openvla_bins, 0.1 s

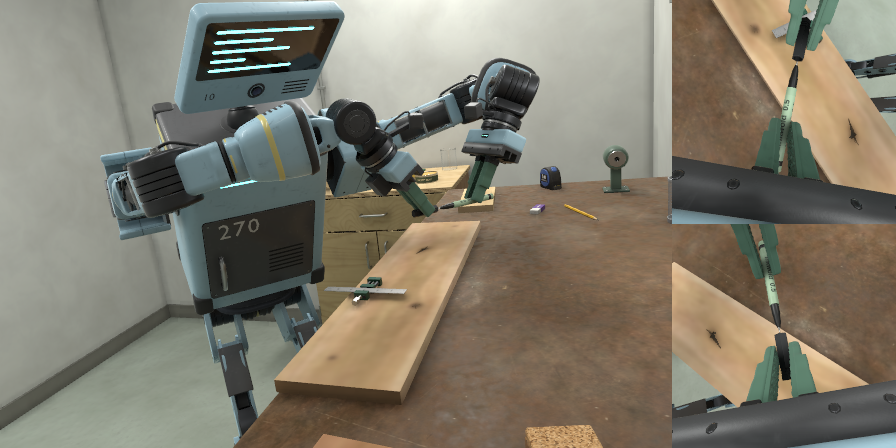R 156 -29 937, 64 66 39, 38 17 -91, 13. L 257 -54 976, -34 94 3, -39 -17 90, 10. Camera 370, -14 -96 -24

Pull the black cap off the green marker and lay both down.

127 129 128 128 128 128 0 137 127 130 128 128 128 0
